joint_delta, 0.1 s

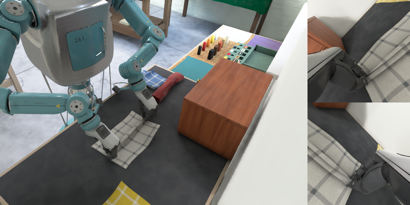R joints 58 53 -66 102 37 -59 51, 554 -264 23, 1 0 -100, 100 6 1, 0, tips 16 32 125, 22 46 124, 4 46 125. L joints 68 4 -81 82 23 -84 79, 539 -40 23, 0 0 -100, -100 -4 0, 1, tips 15 -32 124, 22 -47 125, 4 -48 124. Torso joints 276. Base. Camera 925 -550 687, -43 61 -67, 78 62 6

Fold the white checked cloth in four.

R493495498490492509500500t501516495i498492496m501497498 L502501485491504514509499t501486496i498509496m500502498
